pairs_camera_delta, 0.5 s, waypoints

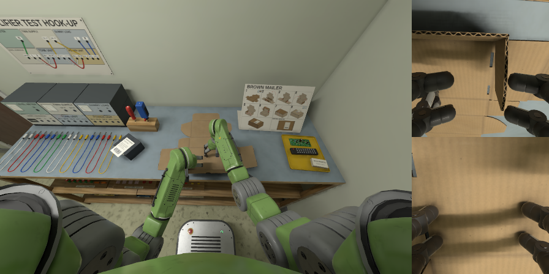R 57 98 867, -1 57 82, -100 2 -2, 84, tips 18 -50 146, 18 50 146, -18 50 146, -18 -50 146. L -86 136 759, 1 22 97, -100 3 1, 48, tips 18 32 130, 18 -32 130, -18 -32 130, -18 32 131. Base. Camera 778, 0 -58 -81

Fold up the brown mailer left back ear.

R: position x=+1 y=+9 z=+11 rotation rx=-0.4 ry=+0.1 rz=-0.1 grip=+6 thumb thumb_x=+1 thumb_y=+0 thumb_z=+1 index index_x=+0 index_y=+6 index_z=+1 middle middle_x=+0 middle_y=+0 middle_z=+0 ring ring_x=+0 ring_y=+4 ring_z=+2 | L: position x=-28 y=-51 z=+13 rotation rx=-10.9 ry=+2.0 rz=-1.3 grip=-1 thumb thumb_x=+0 thumb_y=+0 thumb_z=+0 index index_x=+0 index_y=-1 index_z=+0 middle middle_x=+0 middle_y=-1 middle_z=+0 ring ring_x=+0 ring_y=+0 ring_z=+0 | base forward=+0 left=+0 turn_left=+0.0
